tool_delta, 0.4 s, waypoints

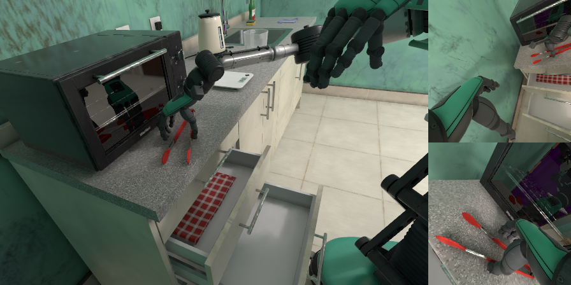R -133 386 594, 0 100 0, -100 0 10, 71, tips 15 5 124, 21 92 126, 4 90 126, -12 89 122, -27 83 111. L 188 137 365, 0 100 0, 95 0 32, 96, tips 15 12 123, 21 -106 124, 4 -106 125, -13 -107 122, -28 -104 102. Camera 1316, -5 58 82, 100 8 0

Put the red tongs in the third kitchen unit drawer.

R500500504500500500494t500499500i500496500m500492500r500492500l499508498 L500500500
